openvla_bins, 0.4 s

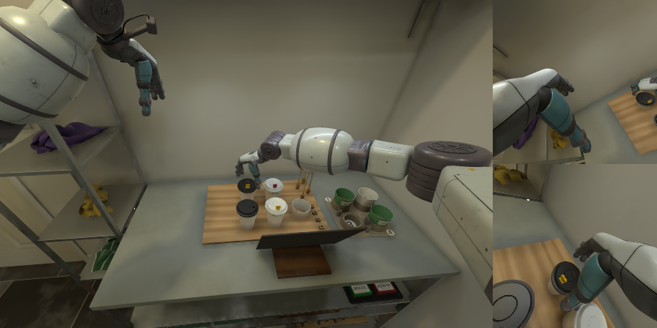R 11 67 902, -1 81 58, -64 -45 62, 106, tips 21 -6 153, 34 121 155, 9 121 154. L -277 -186 577, 0 81 58, 12 58 -81, 119, tips 22 14 152, 30 -130 154, 6 -130 154. Base. Camera 748, 0 -81 -58

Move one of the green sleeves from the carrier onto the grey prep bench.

184 131 89 128 138 135 227 128 128 128 128 128 128 128 128 128 128 128 128 128 128 128 255 128 128 128 128 128 128 128 128 128 128 128 128
